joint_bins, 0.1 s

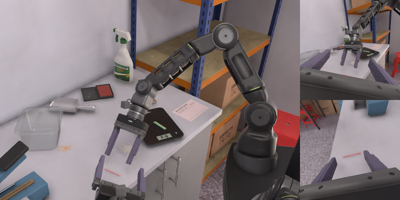R joints 17 26 20 110 32 31 84, 563 -43 50, 29 68 -67, 91 -40 -1, 78. L joints 62 43 57 97 33 69 45, 525 127 172, 8 -99 -7, -93 -5 -36, 110. Torso joints 530. Camera 412 804 861, 5 -83 -55, -100 -8 4

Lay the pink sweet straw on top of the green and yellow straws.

126 131 128 127 128 126 128 181 128 128 128 128 128 128 128 255 128
